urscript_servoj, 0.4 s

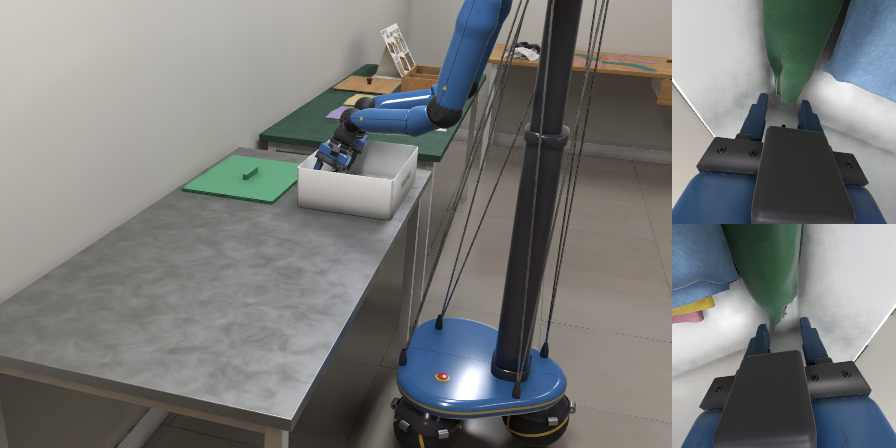R joints -21 8 73 -21 -66 -66, 531 -123 863, 37 -21 -91, 93 9 36, 45. L joints -20 7 74 -21 -65 -66, 528 130 863, 37 21 -90, -93 7 -37, 45. Torso joints 842. Base. Camera -132 2145 1612, 26 -89 -38, -95 -30 4
servoj([-0.3605, 0.1333, 1.2812, -0.3642, -1.1451, -1.1573]) # right
rq_move(133) # right
servoj([-0.3475, 0.1184, 1.2993, -0.3644, -1.1430, -1.1496]) # left
rq_move(133) # left
set_torso([0.842])
set_base([0.000, 0.000, 0.0000])

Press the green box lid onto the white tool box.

servoj([-0.3231, 0.0912, 1.4405, -0.2805, -1.2422, -1.2311]) # right
servoj([-0.3119, 0.0765, 1.4577, -0.2829, -1.2391, -1.2308]) # left
